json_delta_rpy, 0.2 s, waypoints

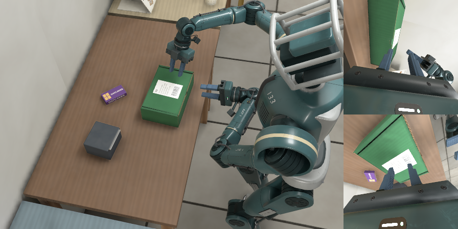R 516 -205 960, 11 32 -94, -94 35 1, 35. L 382 -162 926, 99 0 -14, 14 0 99, 40. Base. Camera 168 845 2222, 19 -54 -82, -96 -29 -3

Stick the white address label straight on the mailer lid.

{"right": {"position": {"x": 10.5, "y": -38.3, "z": 19.0}, "grip": 0.36}, "left": {"position": {"x": 0.2, "y": -0.1, "z": -0.4}, "rotation": {"roll": 0.0, "pitch": 0.0, "yaw": 0.1}}, "base": {"forward": 0.0, "left": -0.1, "turn_left": 0.0}}
